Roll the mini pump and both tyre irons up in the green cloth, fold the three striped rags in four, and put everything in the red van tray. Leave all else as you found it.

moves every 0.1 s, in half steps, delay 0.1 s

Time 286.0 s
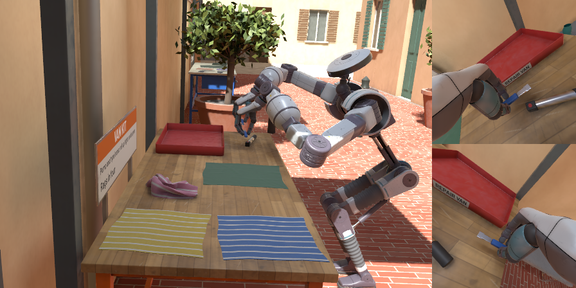C515 R541633886500600501400500500011t522538654i530569655m506570654e620571989 L542632806499600500600501490011t521464654i529431654m506434655e614629710

B499515500
B499517500
B499519500
B499522499
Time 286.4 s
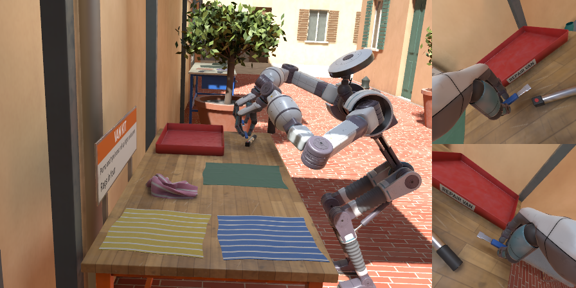C515 R542633879500600501400500500011t522538654i530569655m506570654e621571982 L542632798499600500600501490011t521464654i529431654m506434655e615629703

B499524499
B498526500
B498528500
B498530499
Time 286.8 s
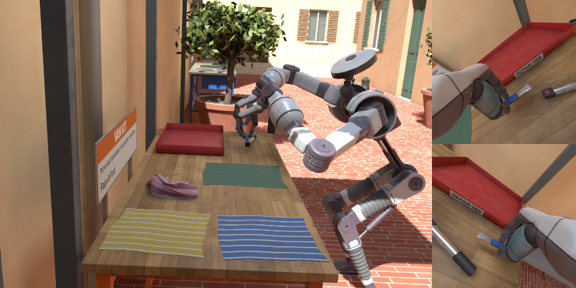C515 R543633868500600501400500500011t522538654i530569655m506570654e622571971 L543632787499600500600501490011t521464654i529431654m506434655e615629692

B498532499
B498533500
B498534500
B498536500
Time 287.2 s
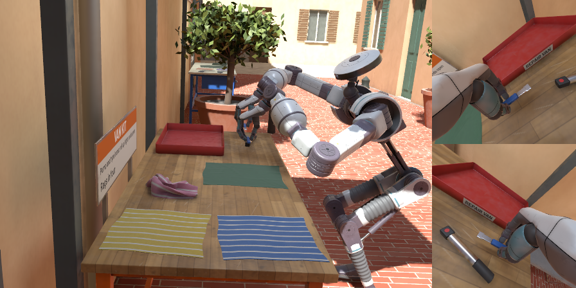C515 R544632853500600501400500501011t522538654i530569655m506570654e623571956 L544632773499600500599501490011t521464654i529431654m506434655e616629678

B498537499
B498538499
B498539500
B498539500
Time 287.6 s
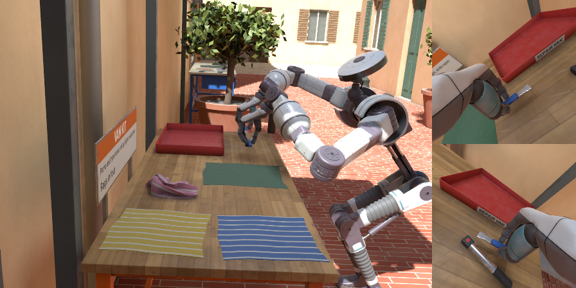C515 R545632837500600501400500501011t522538654i530569655m506570654e624571940 L545632757499600500599501490011t521464654i529431654m506434655e617629661

B498539499
B498540499
B498540500
Lt501479494i500509497m500509495 B497539500
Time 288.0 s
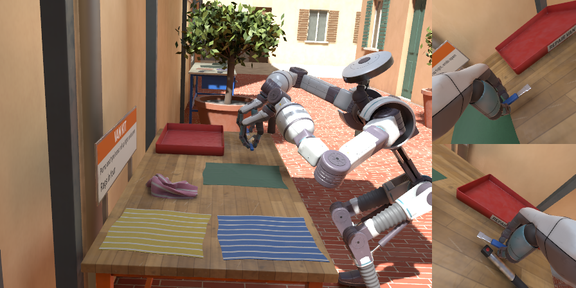C515 R546632820500600501400500501011t522538654i530569655m506570654e625571922 L545632740499600500599501490011t521464654i529431654m506434655e617629644

B497539499
B498538499
B498537500
B498537500
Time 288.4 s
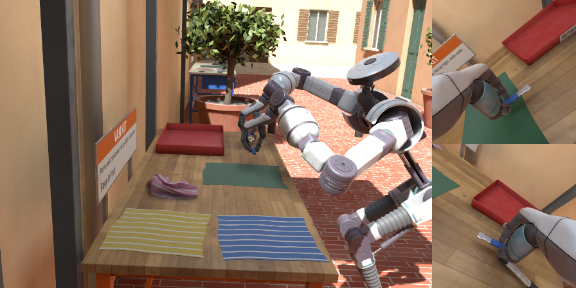C515 R547632803500600501400500501011t522538654i530569655m506570654e626571906 L546632723499600500599501489011t521464654i530431654m505434655e618629627

B498536499
B498534499
B498533500
B498531500
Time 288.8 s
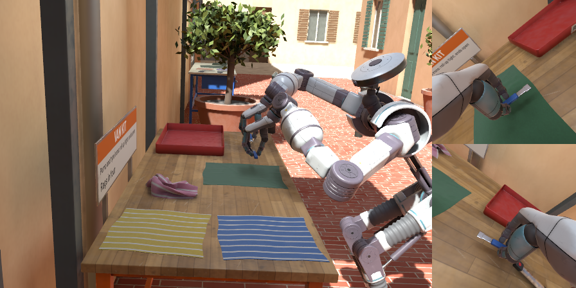C515 R548632788500600501400500501011t522538654i530569655m506570654e627571891 L547632708499600500599501489011t521464654i530431654m505434655e619630612

B498529500
B499528500
B499526499
B499523499
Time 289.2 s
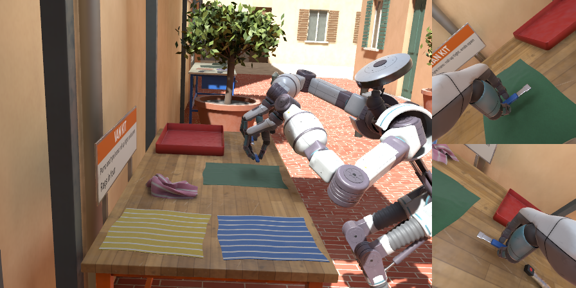C515 R548632776500600501400500501011t522538654i530569655m506570654e628571878 L548632696499600500599501489011t521464654i530431654m505434655e619630600

B499521500
B499519500
B499517500
B499514500
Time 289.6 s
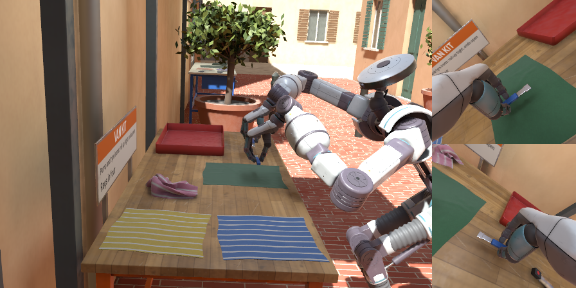C515 R549632768500600501400500501011t522538654i530569655m506570654e629571870 L548632687499600500599501489011t521464654i530431654m505434655e619630591

B499511500
Rt501520494m501494497 B499508500
B500506500
hold
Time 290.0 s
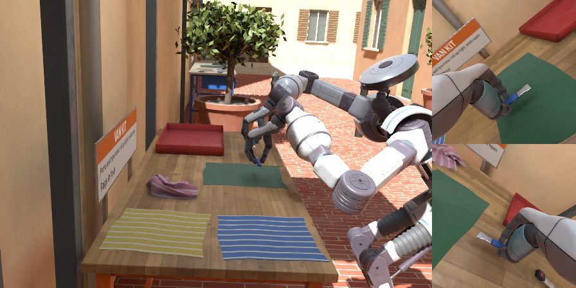C515 R549632764500600501400500501011t521538654i530569654m506570654e629571866 L548632683499600500599501489011t521464654i530431654m505434655e620630587

hold
hold
hold
hold
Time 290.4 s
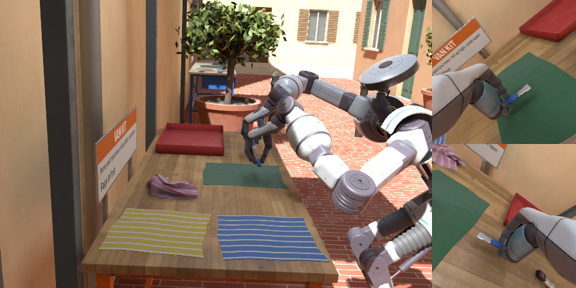C515 R549633764500600501400500501011t521538654i530569654m506570654e629571866 L548632683499600500599501489011t521464654i530431654m505434655e620630587

hold
L502510507
L506522518
L510532526
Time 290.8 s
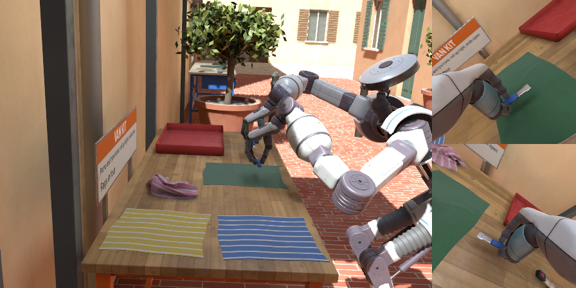C515 R549632764500600501400500501011t521538654i530569654m506570654e629571866 L549634685499600500599501489011t521464654i530431654m505434655e619631588

L511540529
L509540525500502500500
L504536518501502498500
L503532510
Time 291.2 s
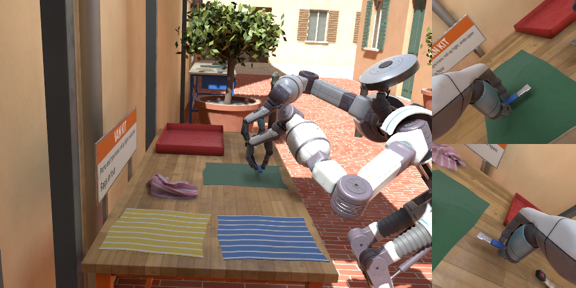C515 R549632764500600501400500501011t521538654i530569654m506570654e629571866 L551643690500600500599500488011t521464654i530431654m505434655e619636590

L501530506t500479494i500510496m502508496
L500526503
L500522503
L502516501
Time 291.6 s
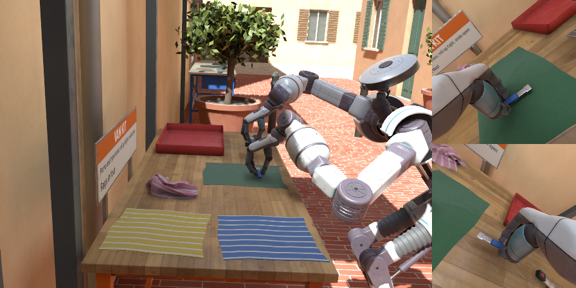C515 R549632764500600501400500501011t521538654i530569654m506570654e629571866 L551649691500600500599500488011t521464654i530431654m506433655e621639590

L500510500
hold
Rt503520494i499488496
hold
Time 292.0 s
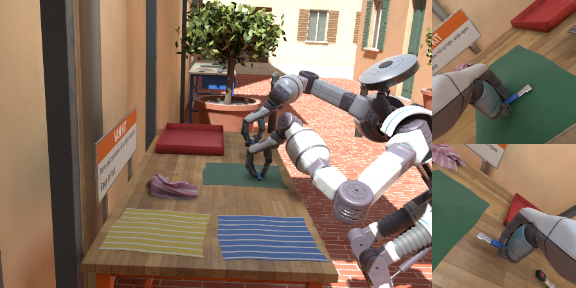C515 R549632764500600501400500501011t521538654i530569655m506570654e629571866 L551650691500600500599500488011t521464654i530431654m506433655e621639590

hold
L500500500t500489498i500505499m500505498
Lt499500500i500501500m500501500
Lt500501500i500499500m500499500
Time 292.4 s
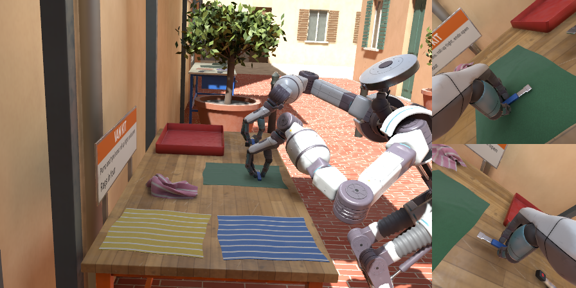C515 R549632764500600501400500501011t522538654i529570655m506570654e629571866 L551650691500600500599500488013t521465654i530431655m506433655e621639590

hold
Lt500500499i500499499m500499499
Li500499500m500499500
Lt500504500i500495500m500495500
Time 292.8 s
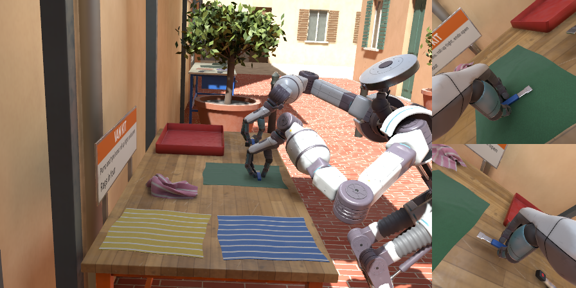C515 R549632764500600501400500501011t522538654i529570655m506570654e629571866 L551650691500600500599500488016t521467653i530429654m506431655e621639590

Lt500506499i500490500m500488499
Lt500504500i500490500m500487499
Lt501500500
Lt501497500m500497500
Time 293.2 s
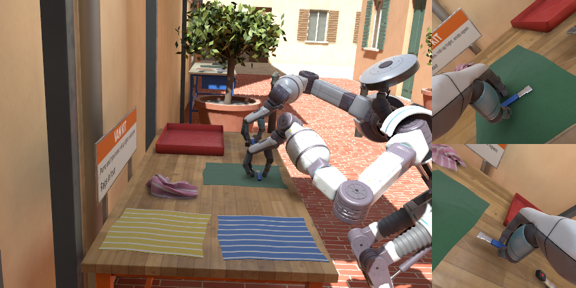C515 R549632764500600501400500501011t522538654i529570655m506570654e629571866 L551650691500600500599500488032t521471653i530419654m506418654e621639590

Lt501496500
Lt500497500
Lt500498500
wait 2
L500492500
R500500497 L500482500e493486499
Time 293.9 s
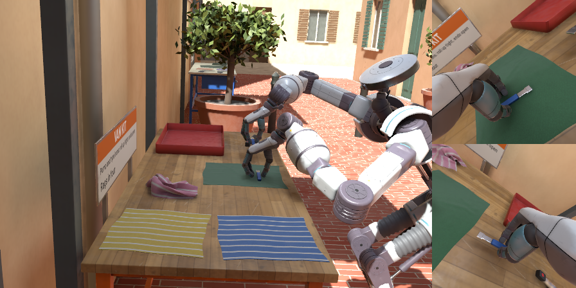C515 R549633764500600501400500501011t522538654i529570655m506570654e629571866 L551649691500600500599500488029t522467653i530418654m506418654e621639590

R501498493 L500472500e490480500
R500498487 L501466498
R500500480 L501466498
R501502476 L500468497
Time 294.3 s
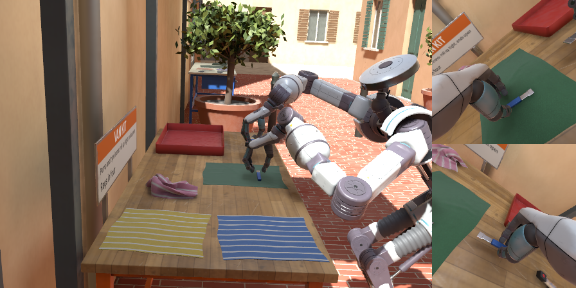C515 R549632761500600501400500501011t522538654i529570655m506570654e627571864 L551643691500600500599500488029t522467653i530418654m506418654e619635590

R501500470 L500474497
R500500464 L500476497500502500500t500501500i500499500m500499500
R502500453 L500478490
R501500440e462484458 L502480481500504500500i500498500m500498500
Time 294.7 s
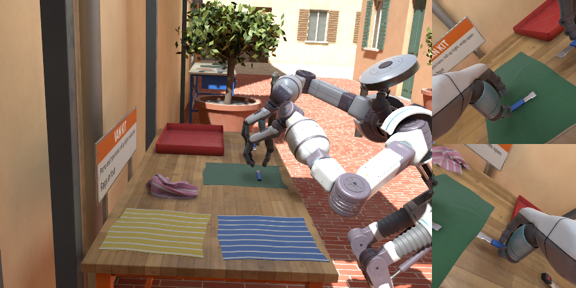C515 R549633753500600501400500501011t522538654i529570655m506570654e621570859 L551637690500600500599500487030t522467653i530417654m506417654e618633590

R501502424500498500500e453480443 L504482472500506500500
R501504414e450482438 L506482464t500501500
R503506408e446488430 L506482457500504500500
R505506407499500502500e447492425 L507482449500506500500t500502500i500499500m500499500
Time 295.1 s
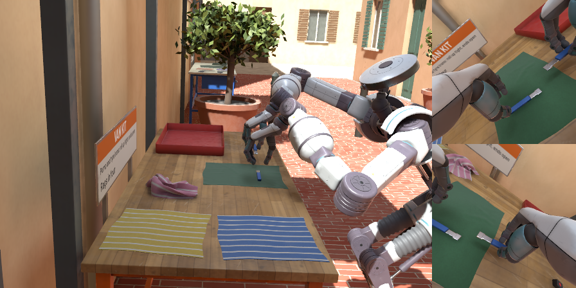C515 R549633735501600501400501500011t522538654i529570655m506570654e610566845 L552633683500600500599500484032t521468653i530416654m506416654e622630585

R503506406e449492422 L509484441
R503508406e453490420 L509486433500504500500i500498500m500498500
R504508411500498500500 L510486426500506500500t500501500
R502508420 L512486420t500502500i500498500m500498500
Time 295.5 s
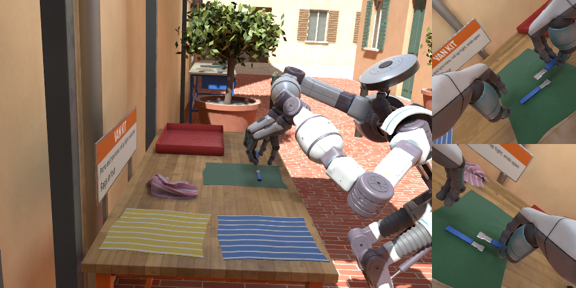C515 R550635715500600501400500500011t522538654i529570655m506570654e600564827 L554630668499600500598501480035t521470653i530414654m506414654e633627575

R503510431 L513490416501504498500
R503514441 L514492411500506500500m500499500
R502524448t501520494i500487495 L514494404500506500500t500501500e588466447
R502530456499500502500 L514494404t500501500i500499500m500499500e586462453
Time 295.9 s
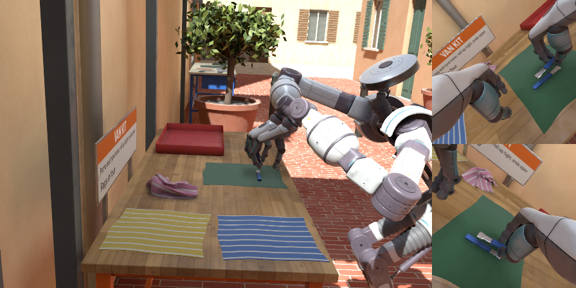C515 R550639701500600501400500500011t522538654i529570655m506570654e594566814 L557628649500600500597500476038t521471653i530413654m506412654e651621563

R502528466 L512496420500502500500e571470464
R500520477 L509498443500502500500e551478477
R499510492 L502500471e527486488
R500504500
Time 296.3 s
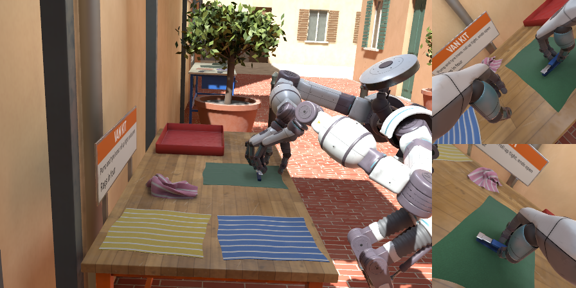C515 R551643696500600500400500500011t521538654i530569655m506570654e591568809 L558627635500600500597500475040t521472653i530412654m506412654e663616557

hold
R500500500 L502500501
hold
R500502500
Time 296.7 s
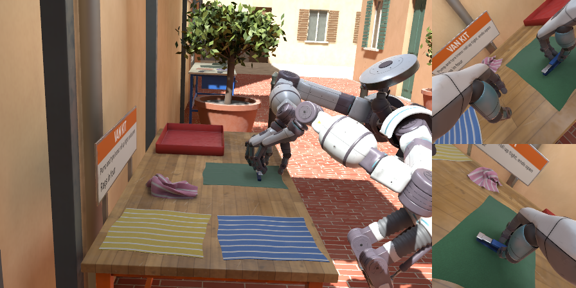C515 R551643696500600500400500500011t521538654i530569655m506570654e591568809 L559627636500600500597500475040t521472653i530412654m506412654e663616557

R500508500
R500516500
R500518500
R500516500
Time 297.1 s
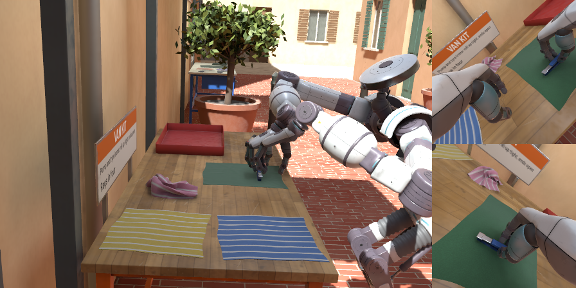C515 R551646696500600500400500500011t521538654i530569655m506570654e591569809 L559627636500600500597500475040t521472653i530412654m506412654e663616557

R500512500
L500500500
hold
hold
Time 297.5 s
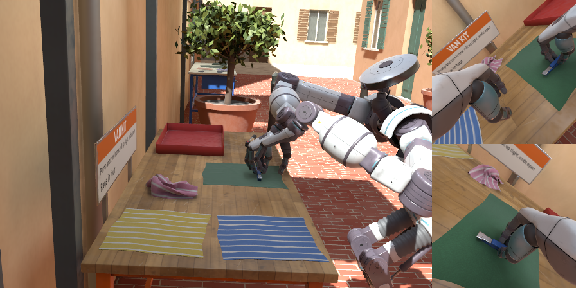C515 R550647696500600500400500500011t521538654i530569655m506570654e591570809 L559627636500600500597500475040t521472653i530412654m506412654e663616557

Rt502515496i499490496m500496498
Rt501505499i500497499m500499500
Rt500499500i500501500m500501500
hold
Rt500499500
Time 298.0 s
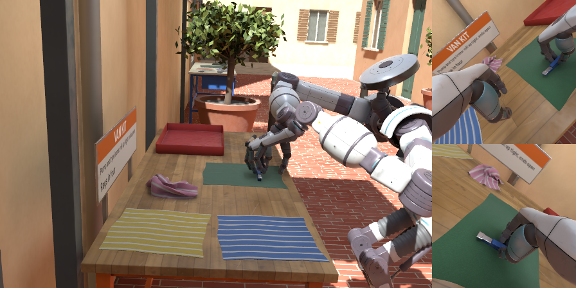C515 R550647696500600500400500500015t521536654i530571655m506572654e591570809 L559627636500600500597500475040t521472653i530412654m506412654e663616557

Ri500501500m500501500
Rt500497500i500503500m500503500
Rt500494500i500509500m500508500
Rt500493499i500512499m500510500
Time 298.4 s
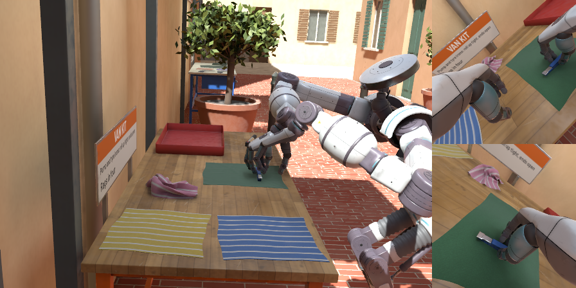C515 R550647696500600500400500500022t521533654i530575655m506576654e591570809 L559627636500600500597500475040t521472653i530412654m506412654e663616557

Rt500497499i500509499
Rt500501500i500504500
Rt500503500
hold
hold
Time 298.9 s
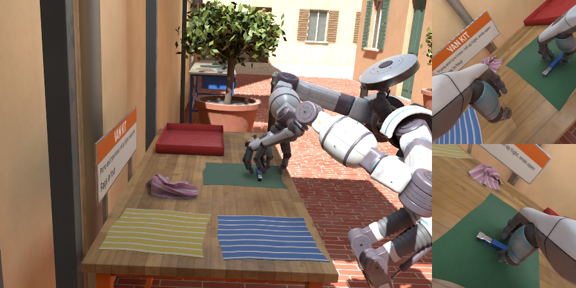C515 R551647696500600500400500500031t521532653i530584655m506583654e591570809 L559627636500600500597500475040t521472653i530412654m506412654e663616557

R500488500
R500474500
R500460503e509472505
R501454506
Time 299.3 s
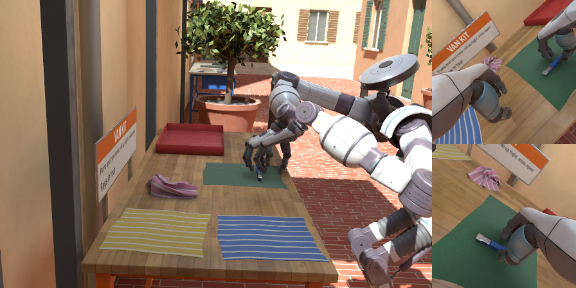C515 R551643696500600500400500500031t521532653i530583655m506583654e592567809 L558627636500600500597500475040t521472653i530412654m506412654e663616557

R501456508
R500470513t500499500i500501500m500502500
R500480523500502500500
R501486534500504500500t500498500i500502500
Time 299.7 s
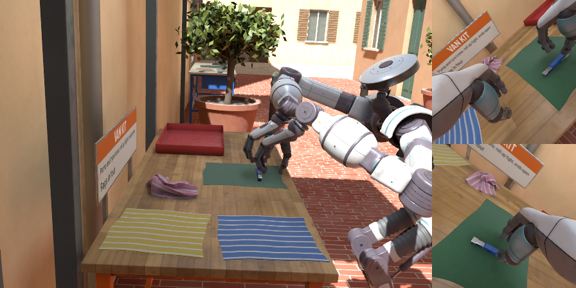C515 R551635699499600500400499500032t521532653i530584655m506585654e594563813 L559627636500600500597500475040t521472653i530412654m506412654e663616557

R503488548500506500500i500502500m500502500
R505488562
R505490575501504498500t500498500i500502500m500502500
R506492586501506498500e537494572
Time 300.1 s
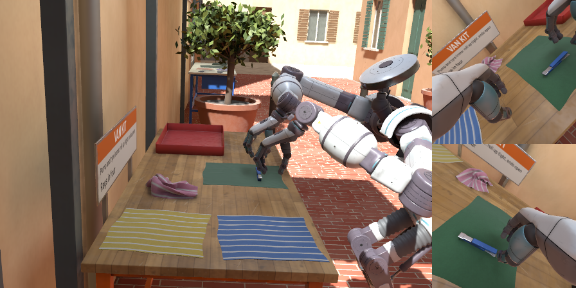C515 R552633712499600500400499504036t521530653i530586655m506587654e599563824 L559627636500600500597500475040t521472653i530412654m506412654e663616557

R507492595t501497500i500502500m500502500e546498584
R508492600500504500500e552504589
R507492605500504500500t500498500i500502500m500502500e558508591
R507494607501506498500e561516591
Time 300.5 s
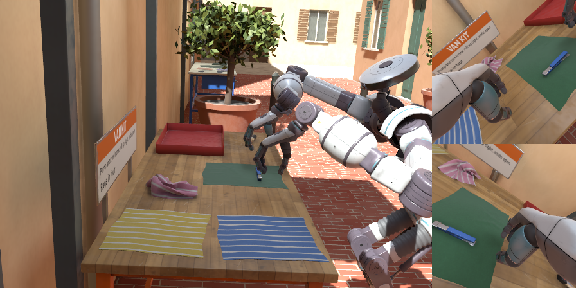C515 R553631734499600500400499507041t521527653i530589655m506589655e610564844 L559627636500600500597500475040t521472653i530412654m506412654e663616557

R507494610501506498500t500498500i500502500m500502500e566518588
R506496609501504498500e571516584
R504496608500504500500t500497500i500503500m500503500e575518579
R505500603500504500500t500498500i500501500m500501500e574524574
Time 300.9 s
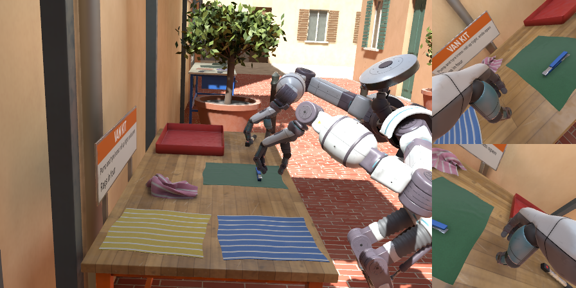C515 R555630758499600500401499511045t521525653i530591655m506591655e626568862 L559627636500600500597500475040t521472653i530412654m506412654e663616557

R503500599501506498500t500497500i500502500m500502500e570524566
R503498594501506498500e566522555
R504500589501506498500e564520548
R504500589i500501500m500501500
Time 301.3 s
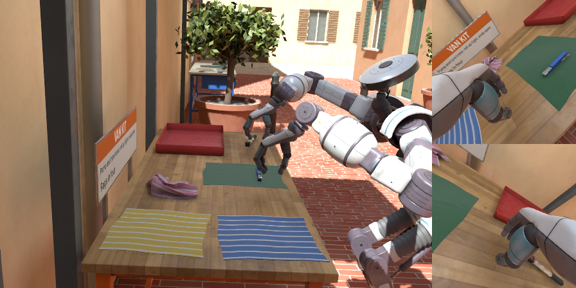C515 R556630779500600500401500515050t521523653i530593655m506593655e641573875 L559627636500600500597500475040t521472653i530412654m506412654e663616557

R502500591500504500500i500501500
R501502592500506500500t500499500i500501500m500501500
R501504595500506500500
R501502595500506500500t500499500i500501500m500501500
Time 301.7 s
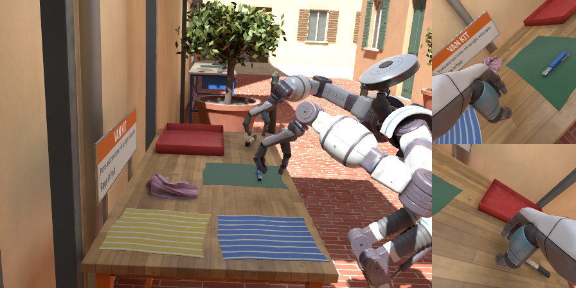C515 R556630799500600499402500518051t521522653i530594655m506594655e656581884 L559627636500600500597500475040t521472653i530412654m506412654e663616557

R501502595
R501502592502504501500t500499500i500501500m500501500
R501504590502506501500
R500504587501506498500
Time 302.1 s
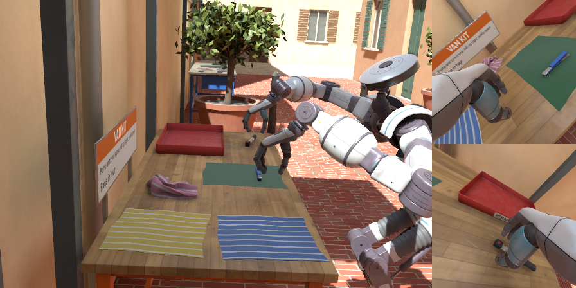C515 R556631820499600500402500522053t521521653i530595655m506595655e670587890 L559627636500600500597500475040t521472653i530412654m506412654e663616557

R500504584501506498500
R501504580500506500500t500499500i500501500m500501500
R502506572500504500500
R501508567502504501500
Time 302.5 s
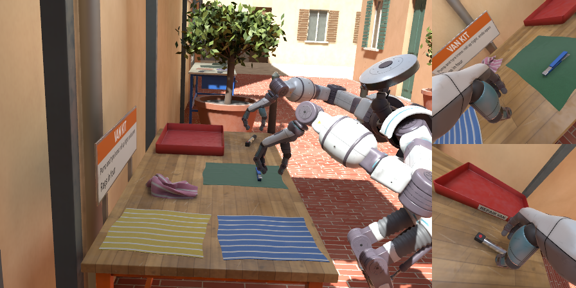C515 R557632837500600499403500525054t521521653i530595655m506596655e679592893 L559627636500600500597500475040t521472653i530412654m506412654e663616557

R501512560502504501500
R501518554
R502528550
R501534544
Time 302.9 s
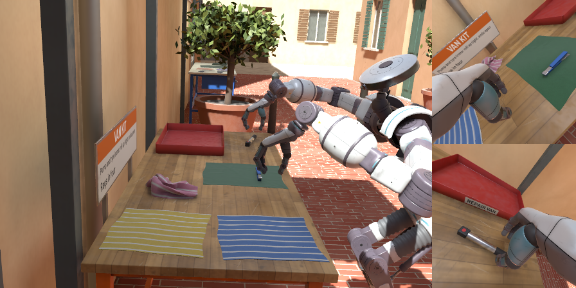C515 R557636850500600500404500527055t521521653i530596655m506596655e685595894 L559627636500600500597500475040t521472653i530412654m506412654e663616557

R501532534
R500524523
hold
R500504503
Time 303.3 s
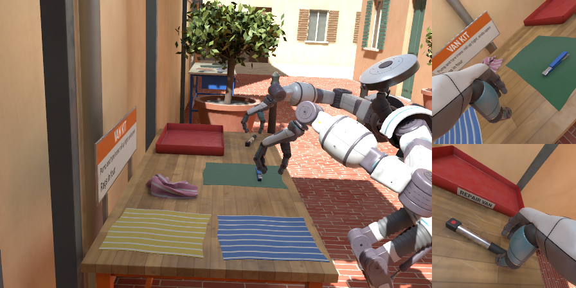C515 R557641855500600500404500527055t521521653i530596655m506596655e688596894 L559627636500600500597500475040t521472653i530412654m506412654e663616557

R500500500
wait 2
R500506500
R498512499
R498520499
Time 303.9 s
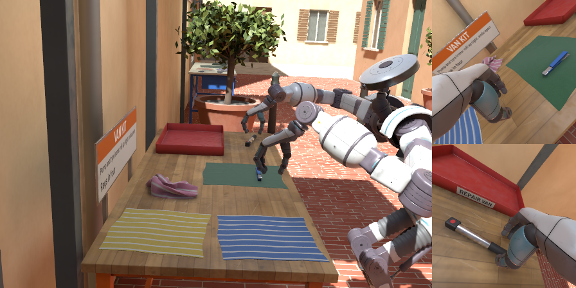C515 R557642855500600500404500527055t521521653i530596655m506596655e688597894 L559627636500600500597500475040t521472653i530412654m506412654e662616557

R498526499
R498530499
R498528499
R498522499
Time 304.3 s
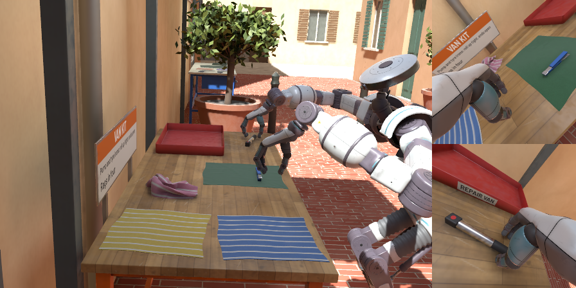C515 R556648855500600500404500527055t521521653i530596655m506596655e688597894 L559627636500600500597500475040t521472653i530412654m506412654e662616557

R498516499
hold
hold
Rt500502500i500498500m500498500
Rt500505500i500495500m500495500
